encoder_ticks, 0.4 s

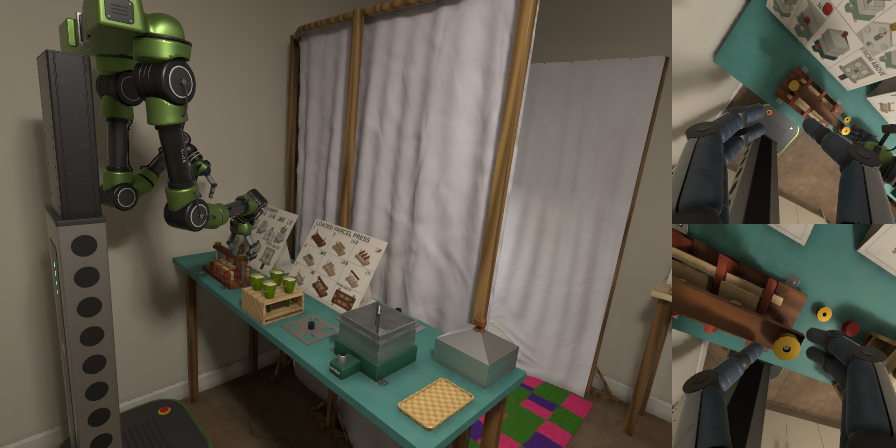R joints -24 5 90 38 -95 87, 438 7 934, 7 0 -100, 49 -87 4, 48, tips 0 -33 145, 12 32 147, -12 32 146. L joints 20 -11 142 42 -105 122, 390 254 1141, 16 2 -99, 56 -82 7, 41, tips 0 29 145, 12 -29 147, -12 -28 146. Torso joints 797. Base. Camera -300 -1357 1436, 65 72 -23, 75 -66 6
1776,2100,3077,2482,970,3035,48,0,-33,145,12,32,147,-12,32,146,2280,1920,3660,2529,857,3436,41,0,29,145,12,-29,147,-12,-28,146,797,0,0,2048

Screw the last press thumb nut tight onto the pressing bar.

1776,2120,3056,2484,944,3055,50,0,-34,145,12,33,147,-12,33,146,2281,1919,3661,2530,857,3435,41,0,29,145,12,-29,146,-12,-28,146,797,0,0,2048
